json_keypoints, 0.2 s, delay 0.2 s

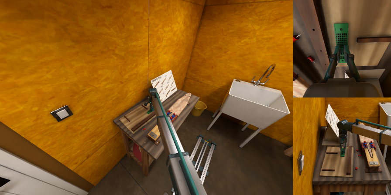R 632 678 33, 0 0 -100, 9 100 0, 11. Base. Camera 20 226 788, 60 51 -62, 65 -76 0
{"arm": {"points": [632.2, 677.4, 152.7, 630.8, 662.3, 32.7, 633.6, 693.1, 32.7]}, "base": [0.0, 0.0, 0.000]}

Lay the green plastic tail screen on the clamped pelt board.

{"arm": {"points": [632.2, 677.6, 167.4, 631.4, 667.9, 47.4, 633.2, 687.8, 47.5]}}
